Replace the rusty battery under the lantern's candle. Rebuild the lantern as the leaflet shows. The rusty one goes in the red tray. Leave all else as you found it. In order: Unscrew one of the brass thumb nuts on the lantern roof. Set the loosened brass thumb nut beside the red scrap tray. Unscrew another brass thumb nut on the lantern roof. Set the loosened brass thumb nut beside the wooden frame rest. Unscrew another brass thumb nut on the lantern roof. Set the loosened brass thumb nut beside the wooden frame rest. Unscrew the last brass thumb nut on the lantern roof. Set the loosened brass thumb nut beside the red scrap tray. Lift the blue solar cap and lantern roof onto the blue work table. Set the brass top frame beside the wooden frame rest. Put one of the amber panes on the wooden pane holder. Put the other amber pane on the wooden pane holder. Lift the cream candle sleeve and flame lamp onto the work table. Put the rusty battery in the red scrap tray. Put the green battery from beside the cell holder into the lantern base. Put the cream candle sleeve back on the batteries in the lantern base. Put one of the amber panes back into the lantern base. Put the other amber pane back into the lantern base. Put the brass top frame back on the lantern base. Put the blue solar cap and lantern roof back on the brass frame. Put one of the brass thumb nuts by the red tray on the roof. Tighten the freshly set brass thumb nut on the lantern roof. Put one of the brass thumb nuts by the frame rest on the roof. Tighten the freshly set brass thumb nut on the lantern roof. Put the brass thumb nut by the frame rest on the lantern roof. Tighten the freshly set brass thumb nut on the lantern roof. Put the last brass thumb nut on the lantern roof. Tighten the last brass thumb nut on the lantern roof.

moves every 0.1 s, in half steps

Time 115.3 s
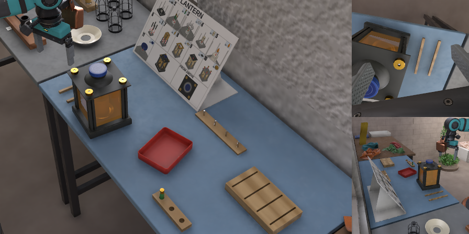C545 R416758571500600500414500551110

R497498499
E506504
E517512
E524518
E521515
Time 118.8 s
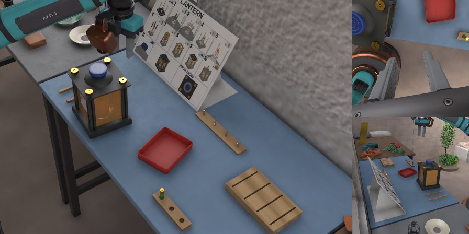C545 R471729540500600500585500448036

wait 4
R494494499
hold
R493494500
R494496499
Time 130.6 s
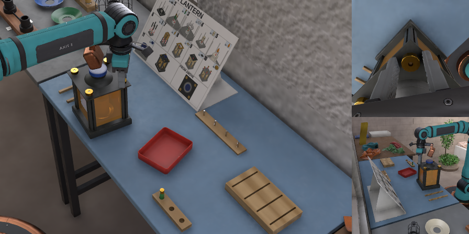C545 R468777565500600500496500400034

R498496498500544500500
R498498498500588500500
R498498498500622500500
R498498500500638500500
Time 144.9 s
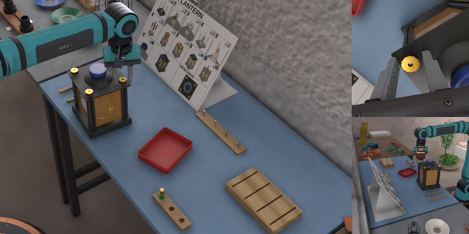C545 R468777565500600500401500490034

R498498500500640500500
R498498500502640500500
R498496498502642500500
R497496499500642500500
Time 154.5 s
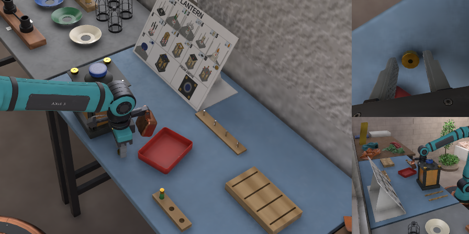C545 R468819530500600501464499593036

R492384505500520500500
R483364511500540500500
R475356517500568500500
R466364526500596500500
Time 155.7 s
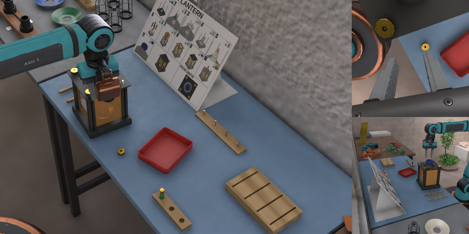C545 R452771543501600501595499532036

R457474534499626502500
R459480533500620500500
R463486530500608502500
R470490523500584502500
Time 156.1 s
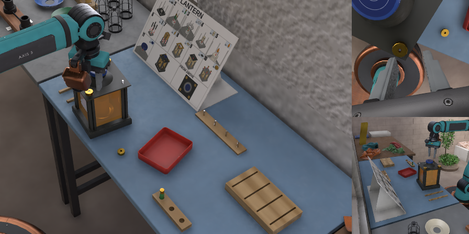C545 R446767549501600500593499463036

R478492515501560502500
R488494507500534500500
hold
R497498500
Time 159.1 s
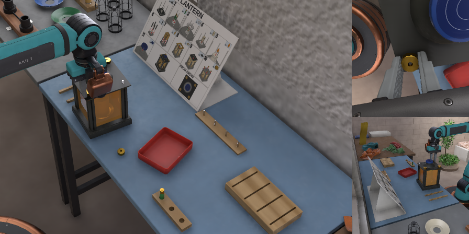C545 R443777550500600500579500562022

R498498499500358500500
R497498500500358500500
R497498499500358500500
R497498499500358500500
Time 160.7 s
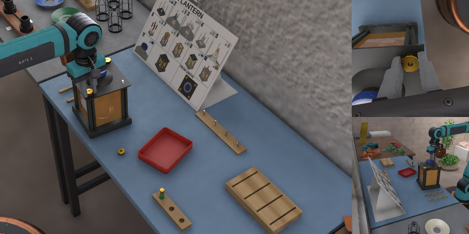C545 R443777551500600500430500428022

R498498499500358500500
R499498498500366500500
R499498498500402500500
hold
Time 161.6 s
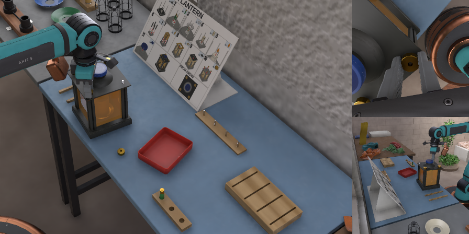C545 R443777551500600500496500400023

hold
hold
hold
R498498500500524500500
R500498500502568500500
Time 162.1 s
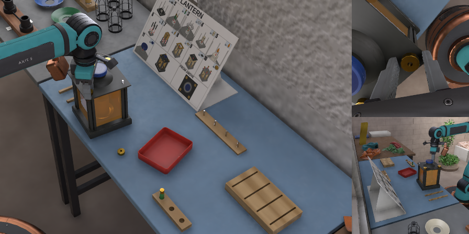C545 R443777551500600500490500400034

R500498500502608500500
R500498498500632500500
R497498497500640500500
R497498499500642500500
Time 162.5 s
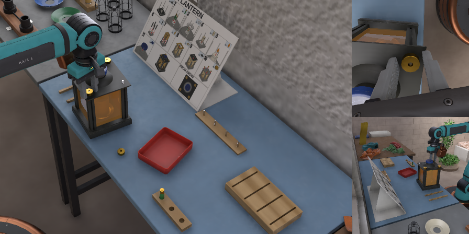C545 R443777551500600500426500433034

R499498499500642500500
R498498499500640500500
R499498497500640500500
R499498498500642500500
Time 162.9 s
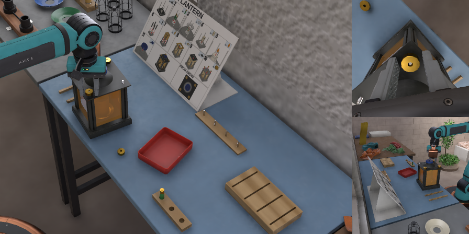C545 R443777551500600500400500507034

R498498498502642500500
R498498498502642500500
R497498499500640500500
R497498499500640500500
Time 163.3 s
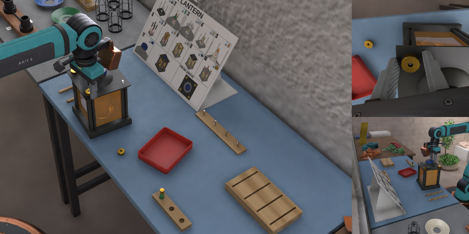C545 R443777550500600501437499578034

R499498499500642500500
R498498499498642499500
R498496499498642499500
R498498500500640500500
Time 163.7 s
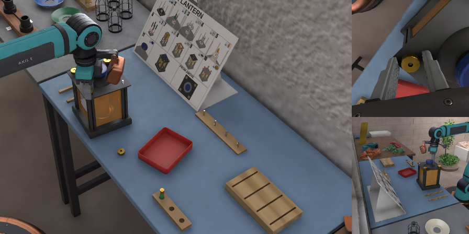C545 R443777551500600500514500599034

R498498500500642500500
R498498499500642500500
R499498498500642500500
R499498498500640500500
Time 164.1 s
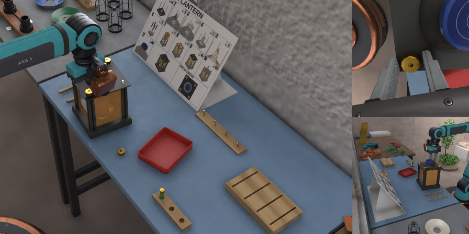C545 R443777551500600500582499558034

R498498499500640500500
R498498499499620502500
R498498499499578502500
R498498498500538500500
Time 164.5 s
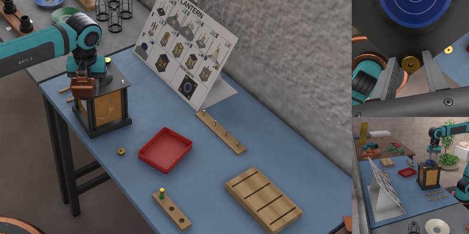C545 R443777551500600500600500499034

hold
hold
hold
R500498500500498500466
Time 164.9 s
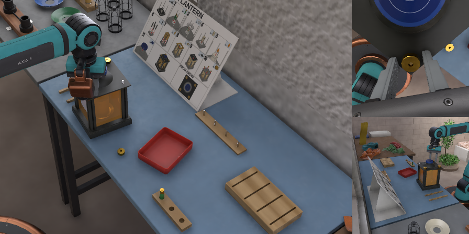C545 R443777551500600500600500496030

hold
hold
hold
R498498498500496500500
R498498498500460500500
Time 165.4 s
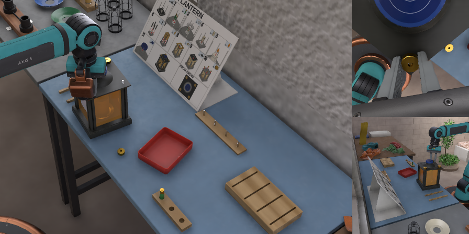C545 R443777551500600500600500498022

R498498498500416500500
R498498500500378500500
R498498500500364500500
R498498499500360500500
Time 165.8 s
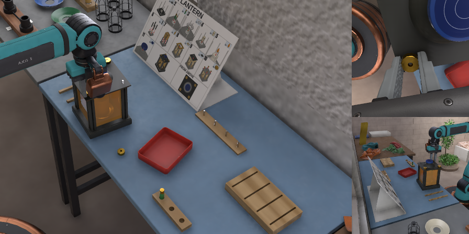C545 R443777551500600500580500560022

R498498499500358500500
R499498499500358500500
R499498498500358500500
R497498499500358500500
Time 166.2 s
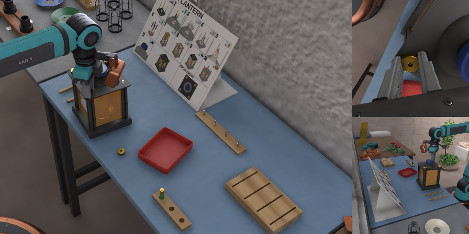C545 R443777551500600500511500599022

R498498498500358500500
R498498500500358500500
R498498500500360500500
R498498499500360500500
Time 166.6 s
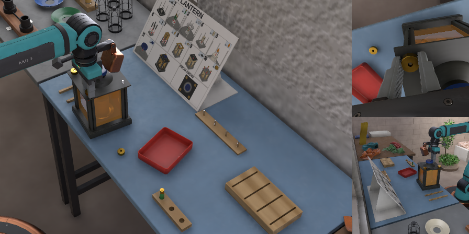C545 R443777551500600500436500576022

R498498499501358498500
R499498499501358499500
R499498498502358499500
R497498499500358500500
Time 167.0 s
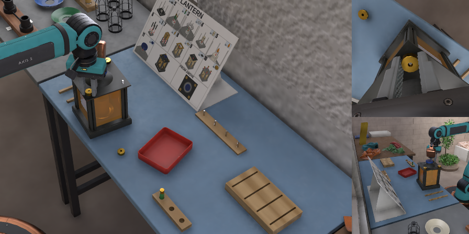C545 R443777551500600500400500505022

R498498498500358500500
R498498500500358500500
R498498499501360498500
R498498499501360498500
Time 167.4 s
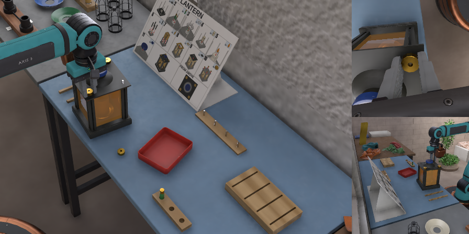C545 R443777551500600500421500439022

R498498499501358498500
R499498498500362500500
R499498498500394500500
hold
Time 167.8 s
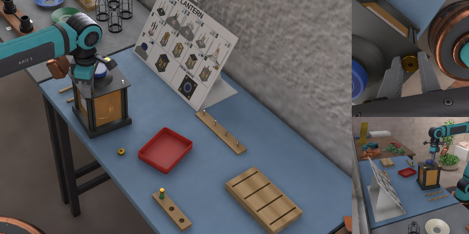C545 R443777551500600500491500400022

R498498498500476500500
hold
hold
hold
R498498500500500500512
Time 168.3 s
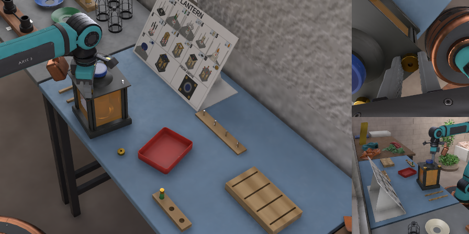C545 R443777551500600500497500400022

hold
hold
hold
R498498498500518500500
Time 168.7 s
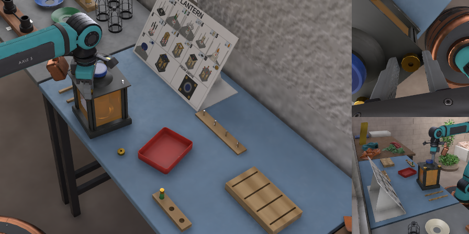C545 R443777551500600500497500400034

R498498498500560500500
R500498498500602500500
R500498498500628500500
R499498498500638500500
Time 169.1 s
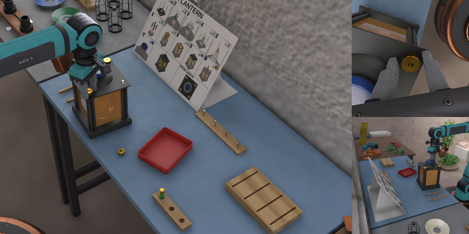C545 R443777551500600500445500417034

R499496498502640499500
R499496498502642499500
R498498499501642498500
R496498498500642500500
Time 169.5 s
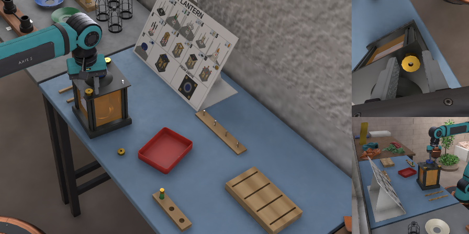C545 R443777551500600500401500483034

R496498499500642500500
R498498498500642500500
R498498498500642500500
R499498498500640500500
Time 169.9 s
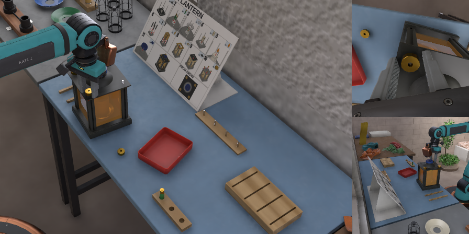C545 R443777551500600500421500561034

R499498498500640500500
R499498499500640500500
R498498499500642500500
R498498499500642500500
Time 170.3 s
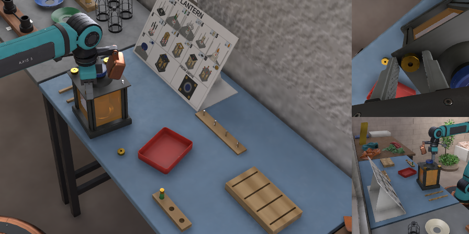C545 R443777551500600500489500599034

R498498500500642500500
R498498500500642500500
R498498498500642500500
R497498499500642500500
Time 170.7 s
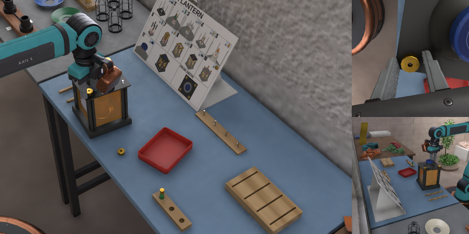C545 R443777551500600501565500576034

R499498498500640500500
R499498499500640500500
R498498499499628502500
R498498499499588502500
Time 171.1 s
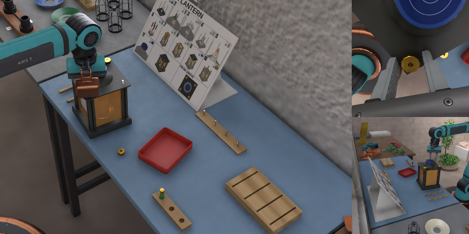C545 R443777551500600501600500508034

hold
hold
hold
hold
R498498498500500500466
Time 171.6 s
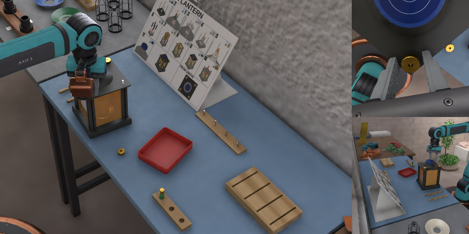C545 R443777551500600500600500497034

hold
hold
hold
R498498498500498500500
R498496498500468500500
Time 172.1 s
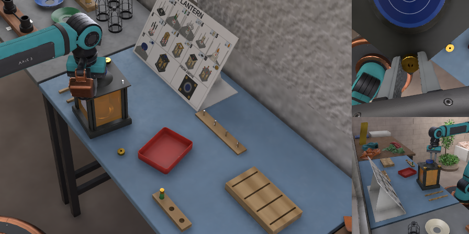C545 R443777551500600500600500497022

R498496498500424498500
R498496498500384498500
R498496498500366498500
R499496497501360498500
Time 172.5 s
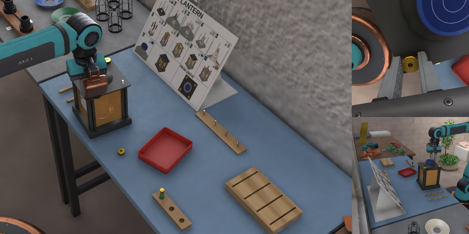C545 R443777551500600500588500548022

R499496497501358498500
R498496499501358498500
R499496498502358499500
R499496498502360499500
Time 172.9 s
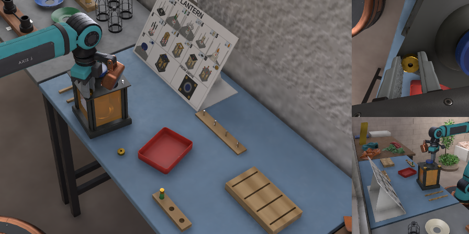C545 R443777551500600500525500597022

R499496498502358499500
R500496500502358498500
R500496500502358498500
R500496500503360499500
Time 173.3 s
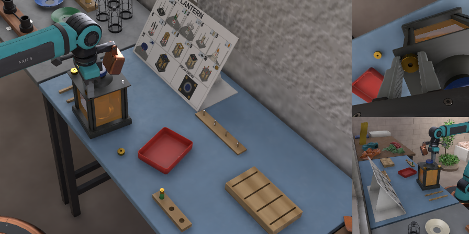C545 R443777550500600500447500585022

R500496500501360498500
R500496500501358499500
R500496500502358499500
R498496501502358499500
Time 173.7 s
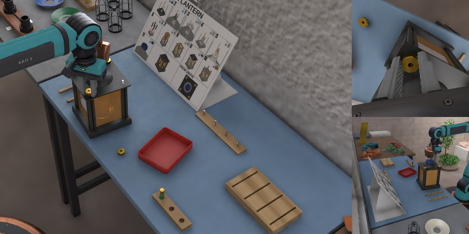C545 R443777550500600500402500519022

R498496500500358500500
R498496500500358500500
R498496500500358500500
R498496499500360500500
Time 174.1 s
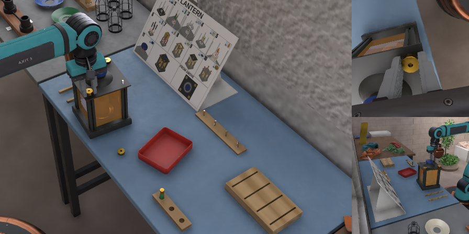C545 R443777550500600500413500450022

R497496500500360500500
R497496500500360500500
R497496499500386500500
R497496499500430500500
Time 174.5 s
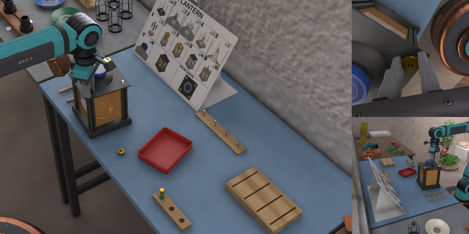C545 R443777551500600500484500401022

hold
hold
hold
hold
